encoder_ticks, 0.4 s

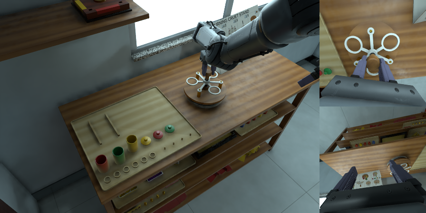R joints -35 19 -16 135 -12 -71 17, 287 -158 272, 40 14 -91, -34 94 0, 94. L joints 36 8 -23 46 -60 -67 -108, 552 177 158, 0 0 -100, -1 -100 0, 36. Torso joints 695. Base. Camera -324 625 923, 67 -15 -73, -22 -98 0
1653,2262,1871,3582,1914,1240,2243,94,2461,2144,1782,2568,1365,1290,822,36,695,0,0,2048

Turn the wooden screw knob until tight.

1654,2265,1869,3579,1916,1243,2243,94,2533,2185,1591,2533,1303,1450,363,32,697,0,0,2048
